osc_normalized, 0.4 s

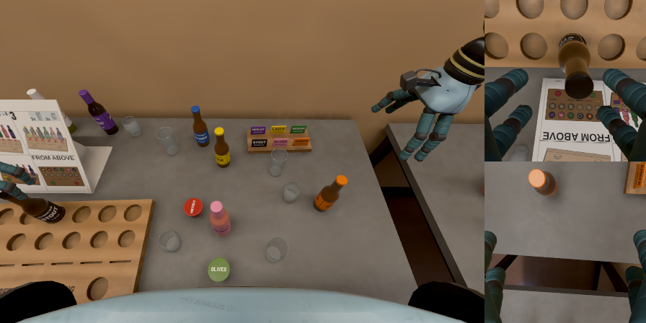R 422 -329 1126, -1 15 -99, 100 8 0, 112, tips 19 -66 131, 19 66 131, -19 66 131, -19 -66 131. L 331 542 1024, 1 0 -100, -3 100 0, 62, tips 19 39 131, 19 -39 131, -19 -39 131, -19 39 131. Base. Head 0 57. Camera 121 1 1468, 54 0 -84, 0 -100 0

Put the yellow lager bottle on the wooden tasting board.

[0.000, 0.000, 0.000, 0.000, 0.000, 0.000, -1.00, 0.000, 0.000, 0.000, 0.000, 0.000, 0.000, 0.000, 0.000, 0.000, 0.000, 0.000, 0.000, 0.212, -0.510, 0.162, -0.007, -0.007, -0.011, -0.12, 0.000, 0.000, 0.000, 0.000, 0.000, 0.000, 0.000, 0.000, 0.000, 0.000, 0.000, 0.000, 0.000, 0.000, 0.000, 0.000, 0.000]
